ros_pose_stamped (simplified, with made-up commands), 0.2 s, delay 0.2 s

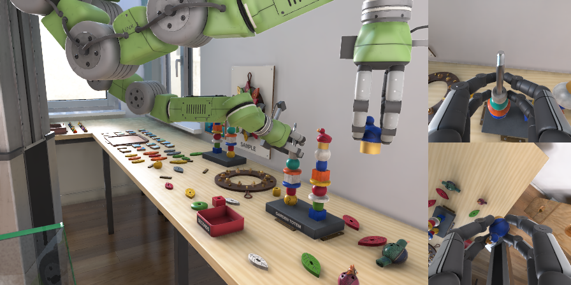R 602 -451 1108, 0 0 -100, -51 -86 0, 17, tips 18 -15 144, 18 18 145, -18 12 144, -18 -17 145. L 666 18 970, 76 42 -50, 48 -88 0, 6, tips 18 12 144, 18 -9 143, -18 -20 146, -18 20 146. Base. Camera 325 -881 1191, 10 97 -22, 99 -11 1
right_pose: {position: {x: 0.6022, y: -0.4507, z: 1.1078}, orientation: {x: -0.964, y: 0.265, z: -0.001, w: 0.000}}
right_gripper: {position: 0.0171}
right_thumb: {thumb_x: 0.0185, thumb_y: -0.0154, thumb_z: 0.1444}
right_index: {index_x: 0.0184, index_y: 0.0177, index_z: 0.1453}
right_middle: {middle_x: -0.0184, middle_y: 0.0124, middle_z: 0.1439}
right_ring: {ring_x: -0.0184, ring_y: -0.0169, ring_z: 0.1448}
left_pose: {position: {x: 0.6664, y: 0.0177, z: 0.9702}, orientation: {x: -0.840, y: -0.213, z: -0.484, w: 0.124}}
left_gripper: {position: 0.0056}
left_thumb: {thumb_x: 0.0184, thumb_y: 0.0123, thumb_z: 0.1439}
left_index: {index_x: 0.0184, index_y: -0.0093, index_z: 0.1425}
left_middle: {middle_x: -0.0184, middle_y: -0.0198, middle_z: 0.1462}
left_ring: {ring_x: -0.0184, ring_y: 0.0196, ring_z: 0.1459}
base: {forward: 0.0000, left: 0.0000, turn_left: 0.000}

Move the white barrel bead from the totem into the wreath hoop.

right_pose: {position: {x: 0.6021, y: -0.4506, z: 1.1084}, orientation: {x: -0.964, y: 0.265, z: -0.002, w: 0.001}}
right_gripper: {position: 0.0023}
right_thumb: {thumb_x: 0.0187, thumb_y: -0.0090, thumb_z: 0.1416}
right_index: {index_x: 0.0184, index_y: 0.0011, index_z: 0.1386}
right_middle: {middle_x: -0.0184, middle_y: 0.0065, middle_z: 0.1418}
right_ring: {ring_x: -0.0184, ring_y: -0.0012, ring_z: 0.1380}
left_pose: {position: {x: 0.6667, y: 0.0174, z: 0.9783}, orientation: {x: -0.840, y: -0.213, z: -0.484, w: 0.124}}
left_gripper: {position: 0.0044}
left_thumb: {thumb_x: 0.0184, thumb_y: 0.0116, thumb_z: 0.1436}
left_index: {index_x: 0.0184, index_y: -0.0083, index_z: 0.1420}
left_middle: {middle_x: -0.0184, middle_y: -0.0074, middle_z: 0.1417}
left_ring: {ring_x: -0.0184, ring_y: 0.0074, ring_z: 0.1417}
base: {forward: 0.0001, left: 0.0001, turn_left: 0.000}
